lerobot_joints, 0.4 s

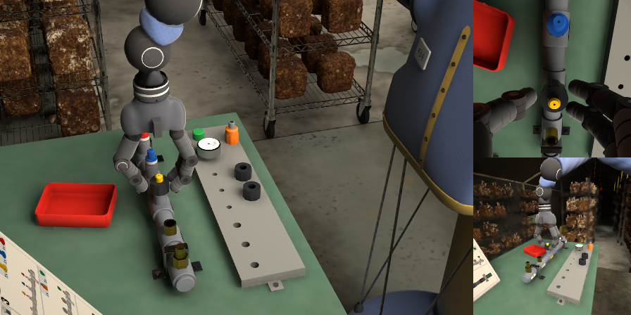R joints 127 12 -123 106 -57 28 2, 711 48 86, 0 1 -100, -100 -1 0, 38, tips 0 -31 177, 15 29 178, -15 29 178. Torso joints 570. Camera 832 1075 862, -21 -79 -58, -97 25 1
{"j1.pos": 126.6, "j2.pos": 11.7, "j3.pos": -122.6, "j4.pos": 105.6, "j5.pos": -56.7, "j6.pos": 27.8, "j7.pos": 1.7, "grip.pos": 25, "thumb_x.pos": 0.0, "thumb_y.pos": -31.0, "thumb_z.pos": 176.9, "index_x.pos": 15.2, "index_y.pos": 29.4, "index_z.pos": 178.1, "middle_x.pos": -15.2, "middle_y.pos": 29.2, "middle_z.pos": 178.4, "t1.pos": 570.4}

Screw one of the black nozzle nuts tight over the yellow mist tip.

{"j1.pos": 130.3, "j2.pos": 8.9, "j3.pos": -128.0, "j4.pos": 106.2, "j5.pos": -49.8, "j6.pos": 29.7, "j7.pos": -42.1, "grip.pos": 25, "thumb_x.pos": 0.0, "thumb_y.pos": -30.9, "thumb_z.pos": 177.0, "index_x.pos": 15.2, "index_y.pos": 29.6, "index_z.pos": 178.0, "middle_x.pos": -15.2, "middle_y.pos": 29.3, "middle_z.pos": 178.3, "t1.pos": 571.1}
